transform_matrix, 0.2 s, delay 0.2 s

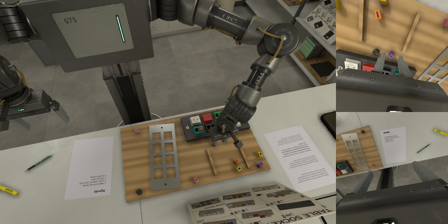R 367 -202 429, 0 0 -100, 0 -100 0, 110. L 416 402 101, 0 0 -100, 6 -100 0, 34. Base. Camera 745 130 935, -54 7 -84, 20 98 -4
right matrix: 1.000 0.000 0.000 0.367 0.000 -1.000 0.000 -0.202 0.000 0.000 -1.000 0.429; gripper: 0.110
left matrix: 0.998 0.056 -0.002 0.416 0.056 -0.998 -0.001 0.402 -0.002 0.000 -1.000 0.101; gripper: 0.034
base: 0.000 0.000 0.000

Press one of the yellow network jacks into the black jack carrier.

right matrix: 1.000 0.000 0.000 0.367 0.000 -1.000 0.000 -0.202 0.000 0.000 -1.000 0.428
left matrix: 0.993 0.121 -0.002 0.519 0.121 -0.993 0.003 0.452 -0.002 -0.004 -1.000 0.099
